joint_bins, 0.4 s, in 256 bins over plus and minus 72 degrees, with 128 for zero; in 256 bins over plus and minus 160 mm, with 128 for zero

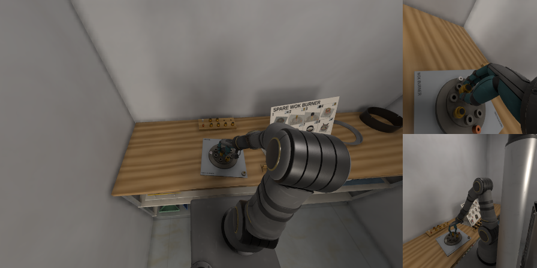R joints 12 5 -5 137 65 38 -99, 386 17 98, -10 16 -98, 84 54 0, 16, tips 12 23 104, 20 52 105, 6 51 105. Torso joints 525. Base. Camera 16 153 694, 65 -5 -76, -7 -100 0

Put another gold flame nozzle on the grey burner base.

129 132 129 129 135 126 119 4 127 124 129 128 130 128 128 130 129 128 128 128 128
